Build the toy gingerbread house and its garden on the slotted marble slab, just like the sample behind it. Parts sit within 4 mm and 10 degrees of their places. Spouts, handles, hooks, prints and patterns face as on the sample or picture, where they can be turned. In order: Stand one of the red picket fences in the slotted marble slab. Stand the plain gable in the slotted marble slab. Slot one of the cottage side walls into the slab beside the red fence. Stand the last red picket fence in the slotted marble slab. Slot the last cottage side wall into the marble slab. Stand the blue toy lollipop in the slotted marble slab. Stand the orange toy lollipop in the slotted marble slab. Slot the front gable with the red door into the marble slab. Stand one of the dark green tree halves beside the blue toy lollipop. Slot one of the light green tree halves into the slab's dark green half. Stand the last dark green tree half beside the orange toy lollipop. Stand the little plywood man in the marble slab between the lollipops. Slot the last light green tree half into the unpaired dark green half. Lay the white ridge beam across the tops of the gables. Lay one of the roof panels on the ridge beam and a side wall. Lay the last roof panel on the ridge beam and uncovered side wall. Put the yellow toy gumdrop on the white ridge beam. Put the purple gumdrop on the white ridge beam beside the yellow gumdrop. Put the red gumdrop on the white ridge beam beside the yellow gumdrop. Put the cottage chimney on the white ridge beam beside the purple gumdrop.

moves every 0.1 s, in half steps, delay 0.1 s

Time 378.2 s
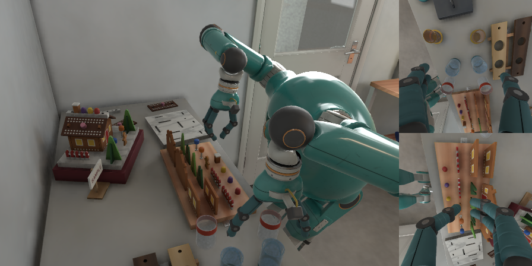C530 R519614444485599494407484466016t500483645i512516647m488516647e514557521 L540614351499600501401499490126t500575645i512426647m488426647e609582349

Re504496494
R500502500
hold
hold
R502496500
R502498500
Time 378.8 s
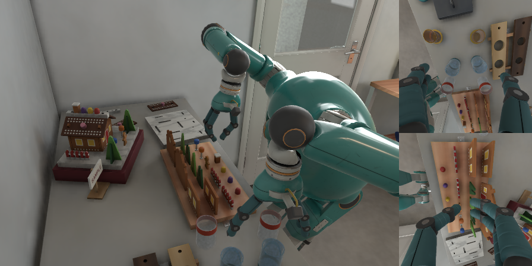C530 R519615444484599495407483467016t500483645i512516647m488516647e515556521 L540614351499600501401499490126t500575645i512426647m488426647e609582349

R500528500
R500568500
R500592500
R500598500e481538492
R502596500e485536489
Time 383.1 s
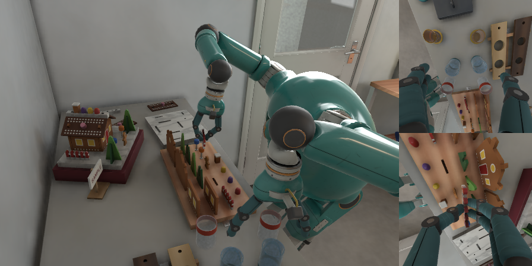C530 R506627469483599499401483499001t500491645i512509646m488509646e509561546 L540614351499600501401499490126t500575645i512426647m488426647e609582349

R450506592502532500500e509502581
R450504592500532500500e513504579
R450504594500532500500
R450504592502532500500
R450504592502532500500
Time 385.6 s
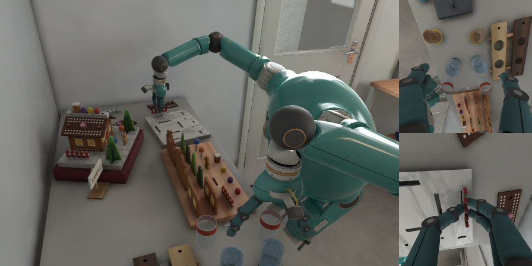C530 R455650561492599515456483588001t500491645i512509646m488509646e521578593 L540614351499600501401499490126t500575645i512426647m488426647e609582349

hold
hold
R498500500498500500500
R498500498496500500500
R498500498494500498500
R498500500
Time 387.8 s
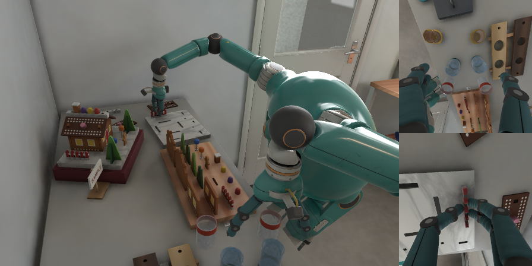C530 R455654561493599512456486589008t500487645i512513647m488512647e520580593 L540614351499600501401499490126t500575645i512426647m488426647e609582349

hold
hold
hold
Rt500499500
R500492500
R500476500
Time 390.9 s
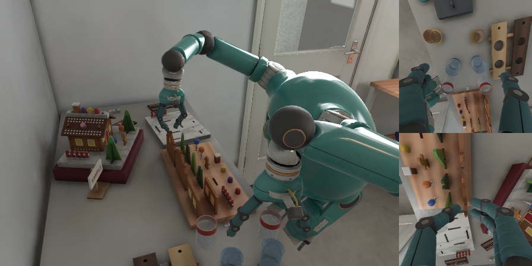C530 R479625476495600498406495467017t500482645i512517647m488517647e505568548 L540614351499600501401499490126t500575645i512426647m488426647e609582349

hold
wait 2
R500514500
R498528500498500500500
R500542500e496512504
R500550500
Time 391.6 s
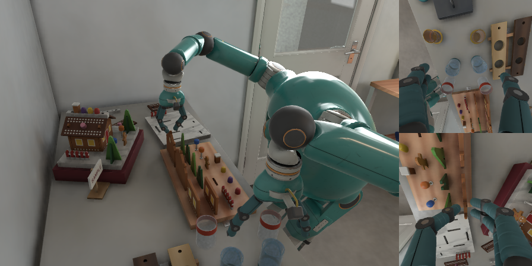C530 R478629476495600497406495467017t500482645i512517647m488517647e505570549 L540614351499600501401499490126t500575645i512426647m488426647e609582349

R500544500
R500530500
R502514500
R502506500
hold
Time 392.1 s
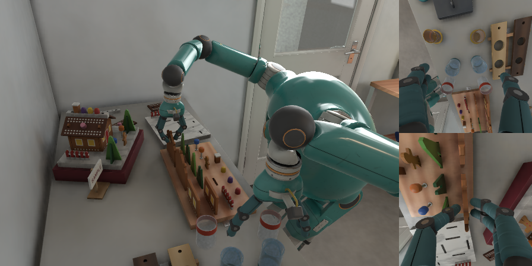C530 R479637476495600497406495467017t500482645i512517647m488517647e504573549 L540614351499600501401499490126t500575645i512426647m488426647e609582349

Rt500504500i500496500m500496500
Ri500495500m500495500
Rt500504500i500495500m500495500
Rt500505500i500495500m500495500
Ri500495500m500495500
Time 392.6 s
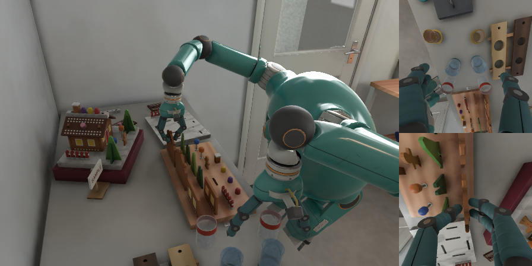C530 R478637476495600497406495467008t500487645i512512647m488512647e504573549 L540614351499600501401499490126t500575645i512426647m488426647e609582349

Rt500504500i500495500m500495500
Rt500502499i500498499m500498499
Rt500508496i500494497m500494497
Rt500513493i500490495m500490495
Rt500515493i500489495m500489495
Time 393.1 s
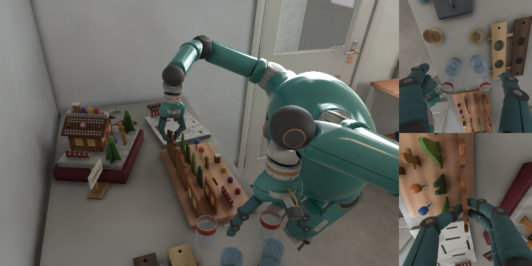C530 R478637476495600497406495467003t500489645i512509646m488509646e504573549 L540614351499600501401499490126t500575645i512426647m488426647e609582349

R500498500i500489495m500489495
R500488500
R498478502
R492472519500498500500
R485474541
R476480566500496500500
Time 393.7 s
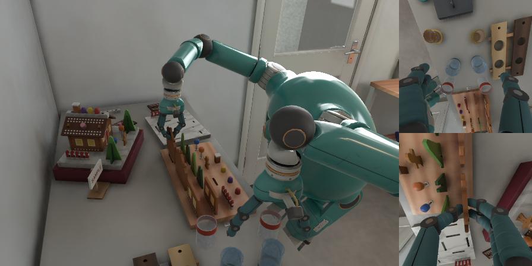C530 R477632480495600497406494466003t500489645i512509646m488509646e505572553 L540614351499600501401499490126t500575645i512426647m488426647e609582349

R469488584500494500500e515494563
R466492591502494500500
R466494591502494500500
R466498591500494500500
R466496591500494500500
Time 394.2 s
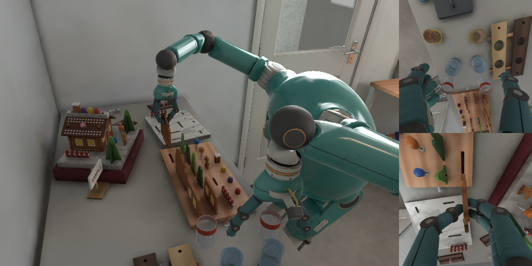C530 R468630504495600497408494461003t500489645i512509646m488509646e509573571 L540614351499600501401499490126t500575645i512426647m488426647e609582349

R466498593502494500500
R466500591502494500500e522504546
R469504584500494500500
R474506572500496500500
R482512549
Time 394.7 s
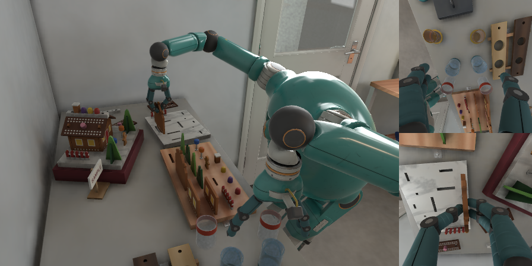C530 R459631527495600497410494456003t500489645i512509646m488509646e514575583 L540614351499600501401499490126t500575645i512426647m488426647e609582349

R490516525502498500500
R495512512
hold
hold
hold
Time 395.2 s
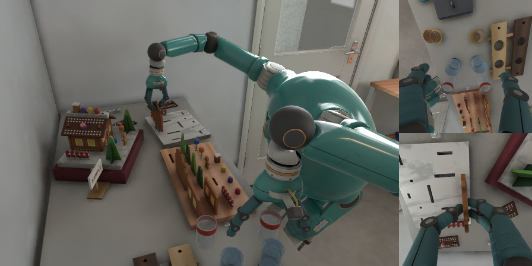C530 R457633531495600498411495455003t500489645i512509646m488509646e515576584 L540614351499600501401499490126t500575645i512426647m488426647e609582349

R500500498
hold
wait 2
R500502498498500500500
R500504498498500502500
R500506498498500502500
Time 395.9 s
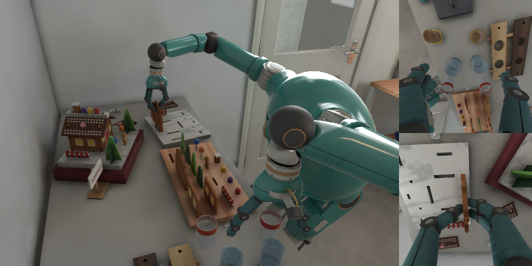C530 R457633531495600497411494455003t500489645i512509646m488509646e515577584 L540614351499600501401499490126t500575645i512426647m488426647e609582349

R502508500
R502510500
R500514500
R500516500
R500514500
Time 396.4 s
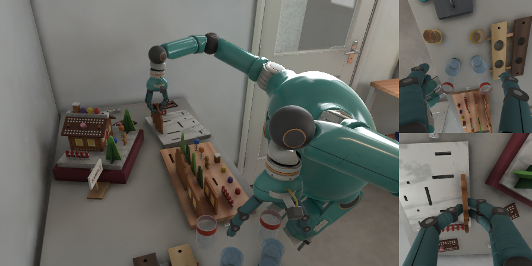C530 R458637531495600496411493455003t500489645i512509646m488509646e515578585 L540614351499600501401499490126t500575645i512426647m488426647e609582349

hold
R500502500
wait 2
Rt500507497i500494498m500494498
Rt500499500i500499500m500499500
Rt500498500i500502500m500502500
Rt500497500i500503500m500503500
Rt500497500i500504500m500504500
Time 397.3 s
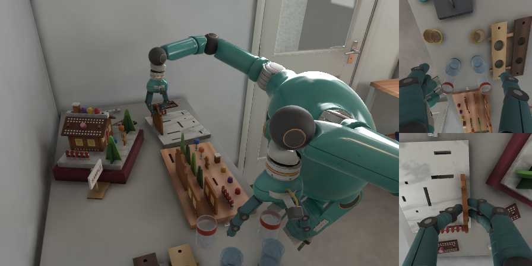C530 R458637531494600496411493455007t500487645i512511647m488511647e515578585 L540614351499600501401499490126t500575645i512426647m488426647e609582349

Rt500495500i500506500m500506500
R500500500t500497500
Rt500498500
Rt500499500
hold
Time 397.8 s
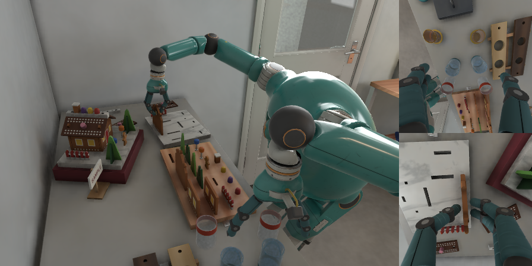C530 R458637531494600496411493455017t500483645i512517647m488517647e515578585 L540614351499600501401499490126t500575645i512426647m488426647e609582349

R500492500
R500476500
R500454496
R505434488e503468486
R517438465e500468480
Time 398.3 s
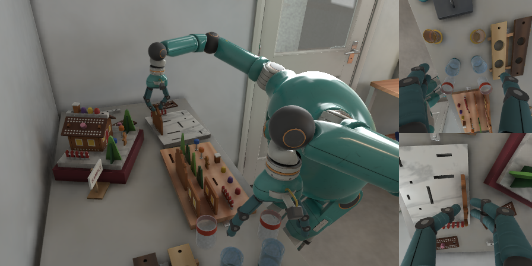C530 R458626529494600496411493456017t500482645i512517647m488517647e515575584 L540614351499600501401499490126t500575645i512426647m488426647e609582349

R534464433500502500500e492476471
R544486409500504500500
R546496402
R549498400500504500500
R548500402
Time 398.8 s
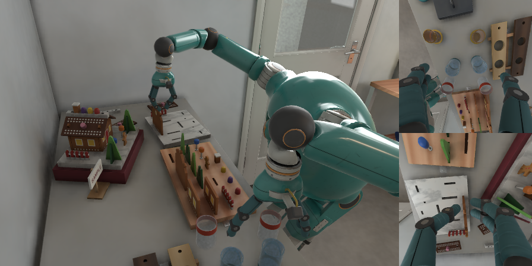C530 R469623507494600497410493458017t500482645i512517647m488517647e511570573 L540614351499600501401499490126t500575645i512426647m488426647e609582349

R548500402e483484438
R548502402500502500500e486482433
R548502404500504500500e486486429
R546500402498504500500e488488425
R546500402
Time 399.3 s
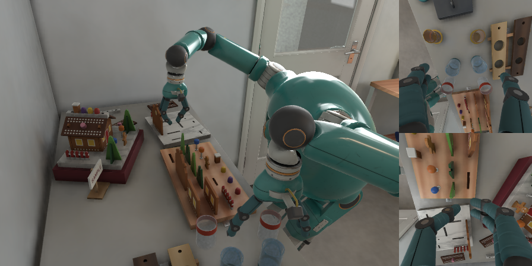C530 R484624478494600497408493461017t500482645i512517647m488517647e507566554 L540614351499600500401499490126t500575645i512426647m488426647e609582349

R546502402500502498500
R548502404500504500500
R548502404e507490412
R546500404498502500500e513490413
R546500402498504500500
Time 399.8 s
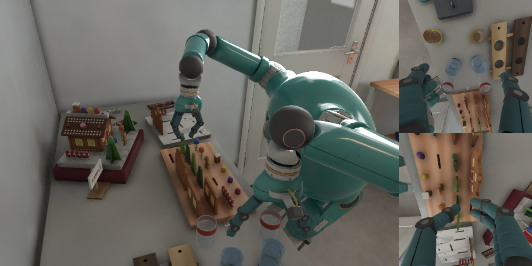C530 R497624451495600497407494463017t500482645i512517647m488517647e508564530 L540614351499600500401499490126t500575645i512426647m488426647e609582349

R546502402
R548504402500502500500
R548510404500502500500
R546518406500504500500e540514407
R541530413e541520415
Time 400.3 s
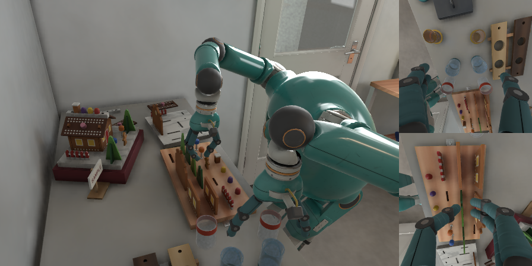C530 R510627425495600498406495466017t500482645i512517647m488517647e516567504 L540614351499600500401499490126t500575645i512426647m488426647e609582349

R534546427498502502500e534528429
R524552450
R512544475
R503532492
hold
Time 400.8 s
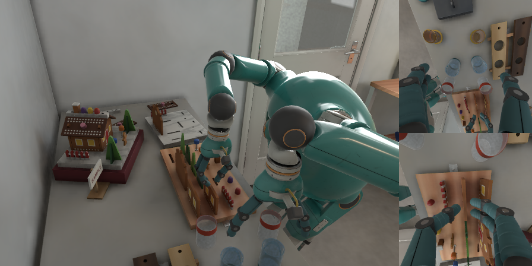C530 R515638416495600497406494467017t500482645i512517647m488517647e521574492 L540614351499600501401499490126t500575645i512426647m488426647e609582349

hold
hold
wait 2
R502518502502500498500
R502536502
R502542500
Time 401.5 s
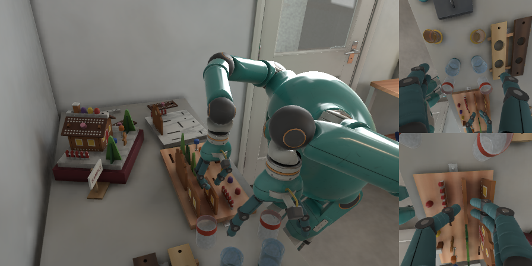C530 R515643416495600498406495467017t500482645i512517647m488517647e520576492 L540614351499600501401499490126t500575645i512426647m488426647e609582349

R500534500
R500522502
hold
hold
Rt500503500i500496500m500496500
Rt500504500i500495500m500495500
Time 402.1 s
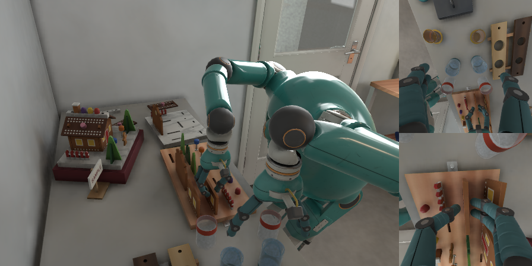C530 R515647417495600498406495467015t500483645i512515647m488515647e519579492 L540614351499600501401499490126t500575645i512426647m488426647e609582349

Ri500495500m500495500
Rt500504500i500495500m500495500
Rt500504500i500495500m500495500
Rt500504500i500495500m500495500
Rt500499500i500499500m500497500
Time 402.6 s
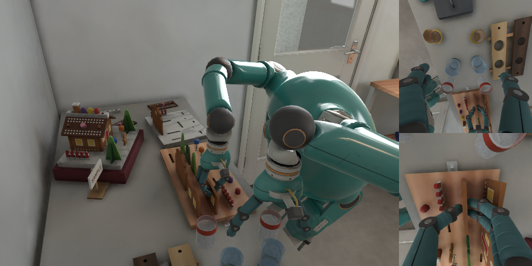C530 R515646417495600498406495467005t500487646i512510647m488510647e519579492 L540614351499600501401499490126t500575645i512426647m488426647e609582349

Rt500504498i500496498m500496498
Rt500509496i500493497m500493497
Rt500514494i500491496m500491496
R500498500m500492496
R500486498i500491496m500491496
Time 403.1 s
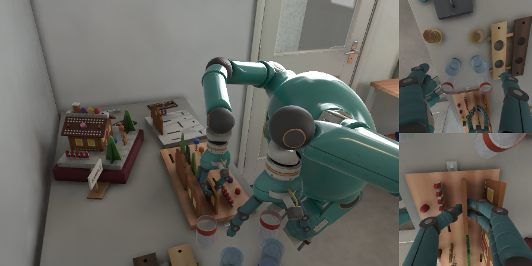C530 R515646417495600498406495467003t500489645i512509647m488509647e519579492 L540614351499600501401499490126t500575645i512426647m488426647e609582349

R500470500
R500448504500504500500i500490496e508470503
R497428510500506500500e509456513
R490416527500510500500
R482416549500516500500
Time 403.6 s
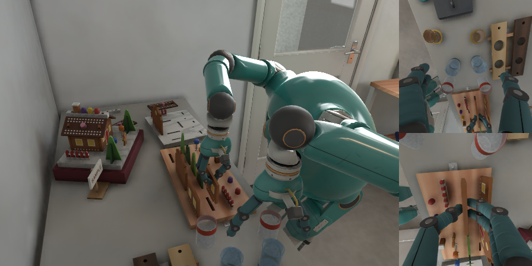C530 R513629421495600498404495472003t500489645i512509646m488509646e520570495 L540614351499600501401499490126t500575645i512426647m488426647e609582349

R474434574500524498500
R466456591500528498500e470458588
R461472601500530500500
R463480603502532500500
R461482603502532500500
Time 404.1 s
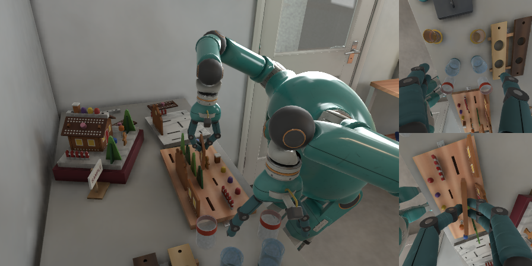C530 R505619443495600499400495496003t500489645i512509646m488509646e513560519 L540614351499600501401499490126t500575645i512426647m488426647e609582349

R461482603500532498500e488480595
R461482603500532498500
R461480603502532500500
R461482601502530500500
R463482601500530500500
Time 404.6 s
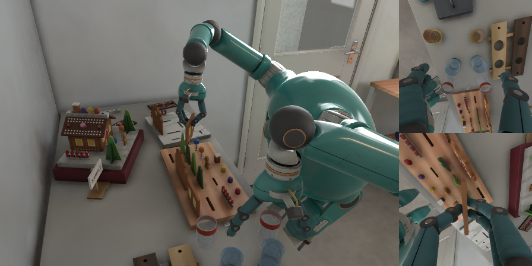C530 R494614471495600501403495525003t500489645i512509646m488509646e511557544 L540614351499600501401499490126t500575645i512426647m488426647e609582349

R463482603500532500500e515494586
R461480603502532500500e519494580
R461480601502530498500e520500574
R461482601500530498500e520504572
R461482603500532500500e522506568
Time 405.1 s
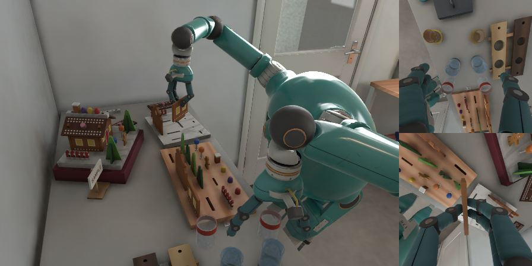C530 R482608502496600502417496555003t500489645i512509646m488509646e516557567 L540614351499600501401499490126t500575645i512426647m488426647e609582349

R461480603502532500500e525506562
R461482601502530500500
R461480601502530500500
R461482603502532500500
R461484603500532500500
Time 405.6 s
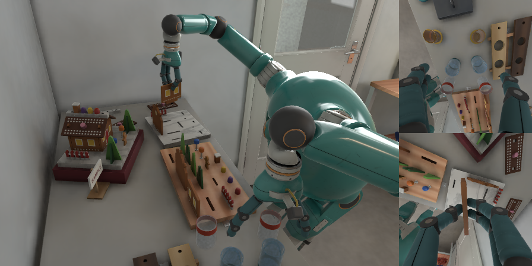C530 R473604527497600503434495575003t500489645i512509646m488509646e522560582 L540614351499600501401499490126t500575645i512426647m488426647e609582349

R463496601500530500500e521510538
R466516595502528500500e519512534
R472550572502524502500
R482586549502516500500
R492602523500508500500
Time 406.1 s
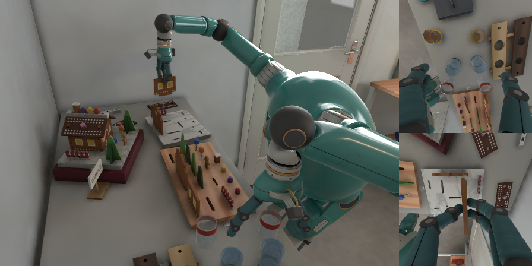C530 R464613549498600504453495588003t500489645i512509646m488509646e525565591 L540614351499600501401499490126t500575645i512426647m488426647e609582349

R497608508500504500500
R500604500e497526512
R502594500e495522508
R502570500e496516504
R500548500
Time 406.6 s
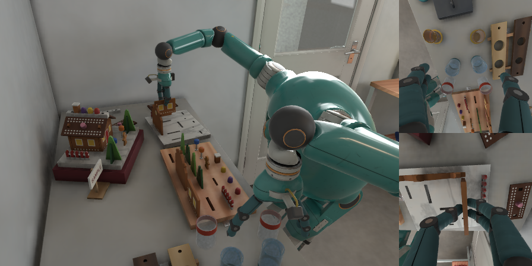C530 R464640550498600504455495589003t500489645i512509646m488509646e524572594 L540614351499600501401499490126t500575645i512426647m488426647e609582349

R500522498
R500506498
R500500500
hold
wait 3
R496500500498502500500
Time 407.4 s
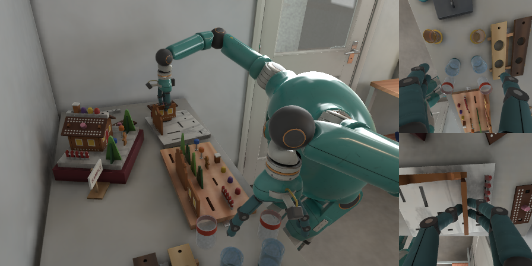C530 R464642550498600504455495589003t500489645i512509646m488509646e524573594 L540614351499600501401499490126t500575645i512426647m488426647e609582349

R492502501496502500500
R494504501
R498506500
R500510498
R500514500
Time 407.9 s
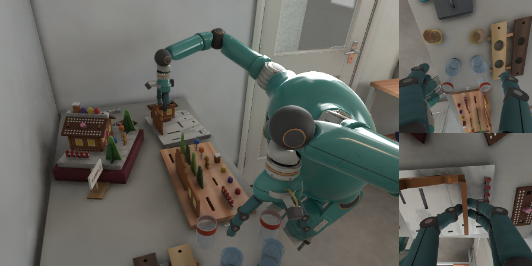C530 R463643550498600502456497590003t500489645i512509646m488509646e523574594 L540614351499600501401499490126t500575645i512426647m488426647e609582349

R500514500
R500512500
hold
R500502500
hold
hold
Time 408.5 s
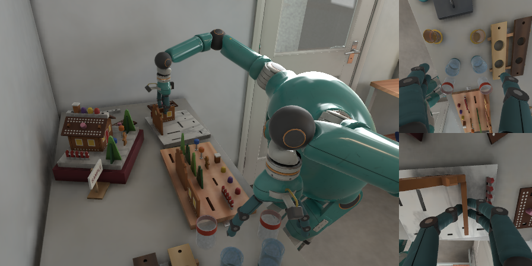C530 R463646550498600503456497590003t500489645i512509646m488509646e523575594 L540614351499600501401499490126t500575645i512426647m488426647e609582349

Rt500506497i500495498m500495498
Rt500499500i500499500m500499500
Rt500498500i500502500m500502500
Rt500498500i500503500m500503500
Rt500497500i500504500m500504500
Rt500495500i500506500m500506500
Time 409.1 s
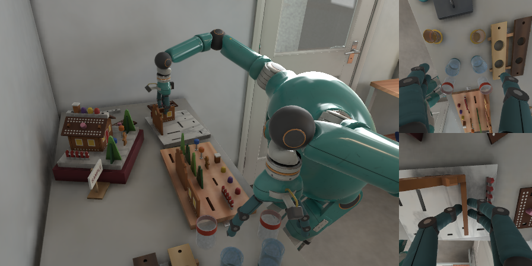C530 R463646550498600503456497590010t500485645i512512647m488512647e523575594 L540614351499600501401499490126t500575645i512426647m488426647e609582349

Rt500497500
Ri500504500m500504500
hold
hold
R500492500
R500476500
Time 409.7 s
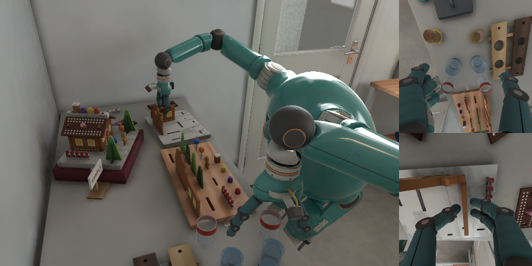C530 R463646550498600503456497590017t500483645i512517647m488517647e523575594 L540614351499600501401499490126t500575645i512426647m488426647e609582349

R505456490500496500500i500499500m500499500
R512440475500492500500
R524444450500484500500
R537462423500474500500e492472475
R546480406500470498500
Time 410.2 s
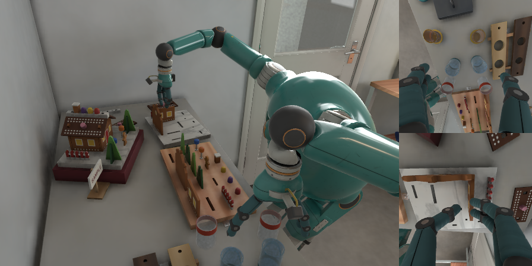C530 R467634542497600502448497585016t500483645i512516647m488516647e523570591 L540614351499600501401499490126t500575645i512426647m488426647e609582349

R549490400500468498500
R549498400500468500500
R549500400500470500500
R549500400500470500500e473484443
R549500400498468500500e475482438
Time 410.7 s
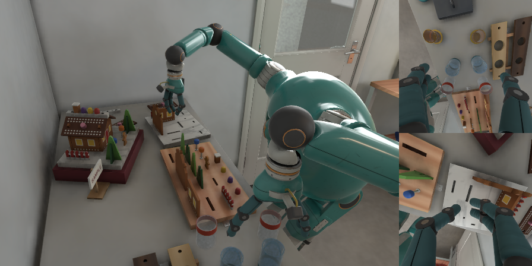C530 R482632512497600502423496564016t500483645i512516647m488516647e516566578 L540614351499600500401499490126t500575645i512426647m488426647e609582349

R550500402498468500500e476484434
R550502402500468500500e474490428
R549502400500468500500e477490422
R547504400500468500500e481492418
R547500400498470500500e485492412
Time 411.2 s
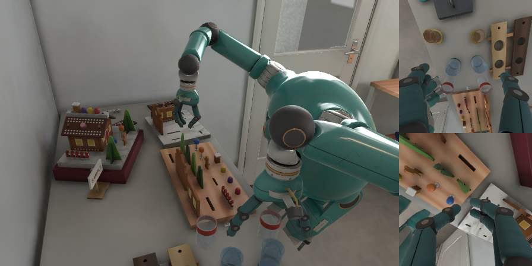C530 R495632485496600502408496538016t500483645i512516647m488516647e510562558 L540614351499600500401500490126t500575645i512426647m488426647e609582349

R549500400498470500500
R548500402500468500500
R548502402500468500500
R549502400500468500500e504504406
R548502402498468500500e512502407
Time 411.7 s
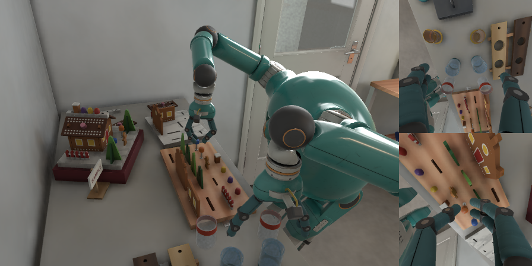C530 R509632458496600501401496510016t500483645i512516647m488516647e508562532 L540614351499600500401499490126t500575645i512426647m488426647e609582349

R548502402498468500500
R548504402498468500500
R546510402500470502500
R546518402500470502500e534520407
R544530409498472500500
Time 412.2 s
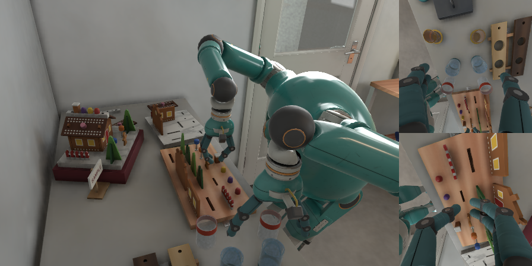C530 R522635432496600500402496480016t500483645i512516647m488516647e515567506 L540614351499600500401499490126t500575645i512426647m488426647e609582349

R536546425498476500500
R524552448498482500500
R512546473498490500500
R505532492
R502514500
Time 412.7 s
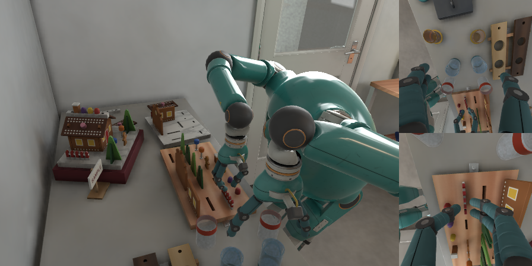C530 R528646420497600498406496467016t500483645i512516647m488516647e519576494 L540614351499600501401499490126t500575645i512426647m488426647e609582349

R500502500500500502500
hold
hold
hold
R498516502
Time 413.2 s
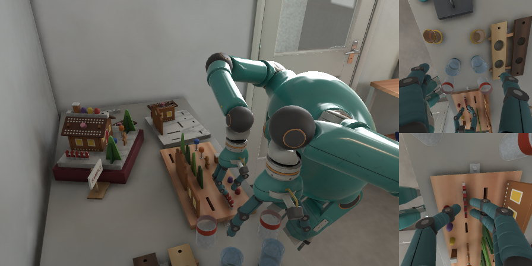C530 R528647420496600498406495467016t500483645i512516647m488516647e519575494 L540614351499600501401499490126t500575645i512426647m488426647e609582349

R498532502500498500500
R500536502e499514494
R500530500e500508496
R500518500
hold
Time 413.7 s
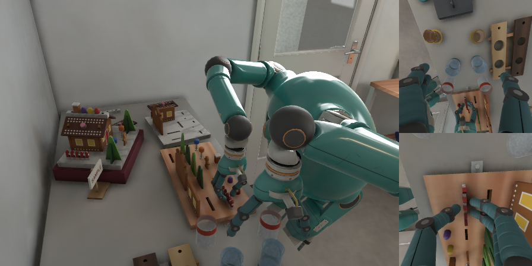C530 R528654420496600498406495466016t500483645i512516647m488516647e519578493 L540614351499600501401499490126t500575645i512426647m488426647e609582349

hold
Rt500503500i500496500m500496500
Rt500504500i500495500m500495500
Rt500504500i500495500m500495500
R500500500t500504500i500495500m500495500
Rt500504500i500495500m500495500
